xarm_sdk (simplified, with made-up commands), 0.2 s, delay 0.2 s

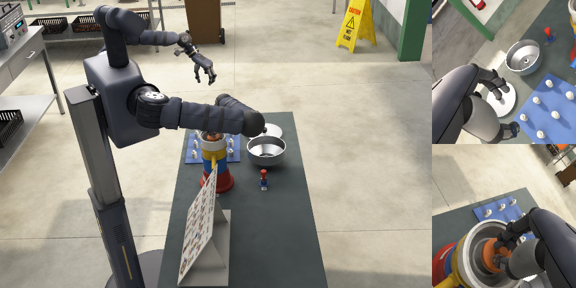R 403 28 275, -1 0 -100, 3 100 0, 8, tips 15 33 124, 23 54 125, 6 59 125, -10 43 56, -22 42 51. L 540 341 365, -2 -2 -100, -57 82 0, 47, tips 15 -15 124, 24 -78 126, 6 -78 126, -10 -40 66, -21 -39 60. Base. Camera -336 -1480 1336, 37 74 -55, 87 -49 -7
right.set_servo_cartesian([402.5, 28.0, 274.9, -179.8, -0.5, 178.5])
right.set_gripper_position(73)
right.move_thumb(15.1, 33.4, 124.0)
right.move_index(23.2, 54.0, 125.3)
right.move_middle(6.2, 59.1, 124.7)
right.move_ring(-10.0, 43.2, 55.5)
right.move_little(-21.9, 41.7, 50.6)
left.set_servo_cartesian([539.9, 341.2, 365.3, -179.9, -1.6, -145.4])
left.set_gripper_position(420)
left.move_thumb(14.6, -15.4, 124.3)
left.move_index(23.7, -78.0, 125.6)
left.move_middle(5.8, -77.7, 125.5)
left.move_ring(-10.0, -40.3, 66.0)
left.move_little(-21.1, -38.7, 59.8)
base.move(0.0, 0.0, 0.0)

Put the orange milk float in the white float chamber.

right.set_servo_cartesian([401.1, 27.6, 262.7, -181.3, -0.7, 178.6])
right.set_gripper_position(0)
right.move_thumb(15.2, 41.7, 121.9)
right.move_index(22.3, 50.3, 124.1)
right.move_middle(6.0, 54.3, 122.6)
right.move_ring(-10.1, 43.5, 55.3)
right.move_little(-21.5, 41.7, 50.6)
left.set_servo_cartesian([540.0, 341.7, 365.1, -179.9, -1.6, -145.3])
left.move_thumb(14.9, -15.0, 124.2)
left.move_index(23.6, -78.1, 125.6)
left.move_middle(5.8, -77.8, 125.6)
left.move_ring(-10.0, -40.4, 65.2)
left.move_little(-20.8, -38.7, 59.9)
